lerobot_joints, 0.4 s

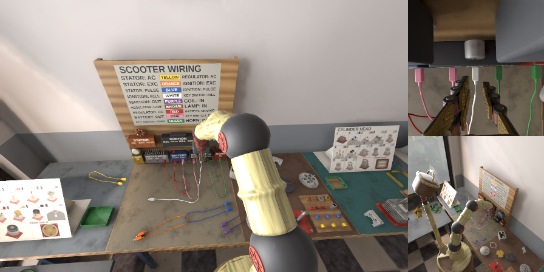R joints -2 18 28 86 -5 36 17, 689 10 115, 21 -5 -98, -20 -98 0, 23. Torso joints 212. Base. Camera 63 169 863, 73 -21 -65, -27 -96 0
{"j1.pos": -2.1, "j2.pos": 17.7, "j3.pos": 27.9, "j4.pos": 86.1, "j5.pos": -5.3, "j6.pos": 35.9, "j7.pos": 17.4, "grip.pos": 18, "t1.pos": 212.4, "forward.pos": 0.0, "left.pos": 0.0, "turn_left.pos": 0.0}

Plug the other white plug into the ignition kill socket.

{"j1.pos": -5.3, "j2.pos": 11.6, "j3.pos": 28.7, "j4.pos": 91.9, "j5.pos": -2.9, "j6.pos": 35.5, "j7.pos": 9.7, "grip.pos": 18, "t1.pos": 212.4, "forward.pos": -0.1, "left.pos": 0.0, "turn_left.pos": 0.0}
